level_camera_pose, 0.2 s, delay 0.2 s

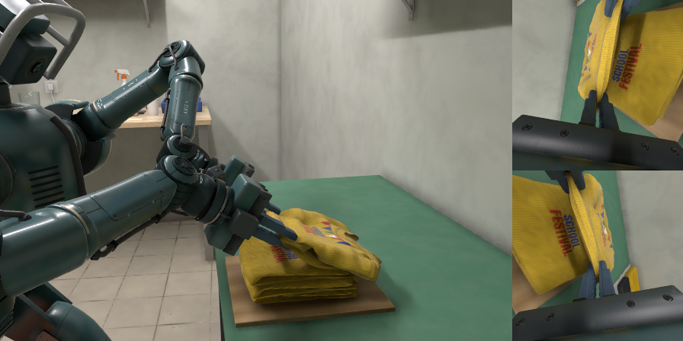R 44 280 628, 80 54 26, 54 -84 8, 7. L 24 284 752, 84 55 -2, -55 83 -8, 7. Base. Camera 1200, 0 26 97, 100 2 0
R511570407580554526554416508007 L506571438584555498445583492007 B500500500

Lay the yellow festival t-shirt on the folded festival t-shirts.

R507573406582551527551414507005 L502574438586551498449585493005
